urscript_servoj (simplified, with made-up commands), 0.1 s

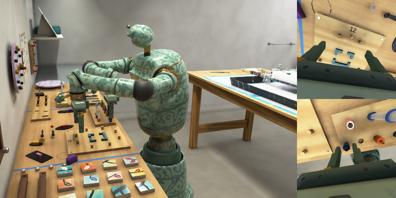R joints 105 -6 -89 99 -125 111 73, 372 105 55, 0 1 -100, -7 -100 -1, 32. L joints 109 48 -90 90 132 -115 81, 568 281 89, 0 0 -100, 0 -100 0, 110. Torso joints 216. Base. Camera 753 1453 557, -39 -88 -28, -92 40 3
right: servoj([1.8240, -0.0976, -1.5481, 1.7219, -2.1882, 1.9330, 1.2670])
right: rq_move(181)
left: servoj([1.9082, 0.8362, -1.5692, 1.5791, 2.2985, -2.0137, 1.4138])
left: rq_move(0)
set_torso([0.216])
set_base([0.000, 0.000, 0.0000])

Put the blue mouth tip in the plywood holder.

right: servoj([1.7976, -0.0959, -1.5668, 1.7175, -2.2004, 1.9116, 1.2716])
